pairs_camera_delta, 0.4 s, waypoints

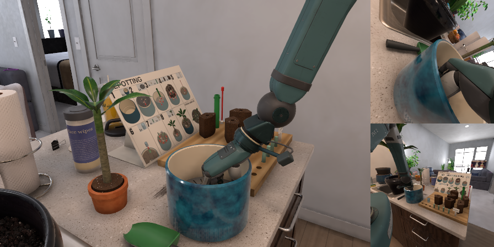R 79 167 626, 1 87 49, -99 7 -10, 16, tips 15 26 124, 15 70 125, 7 45 64. Base. Camera 1358, -3 -93 -36

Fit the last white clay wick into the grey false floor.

position x=-1 y=-13 z=-4 rotation rx=+0.2 ry=+0.2 rz=+0.2 grip=-2 thumb thumb_x=+0 thumb_y=+3 thumb_z=-1 index index_x=+0 index_y=-1 index_z=+0 middle middle_x=-1 middle_y=-1 middle_z=+9 | base forward=+0 left=+0 turn_left=+0.0
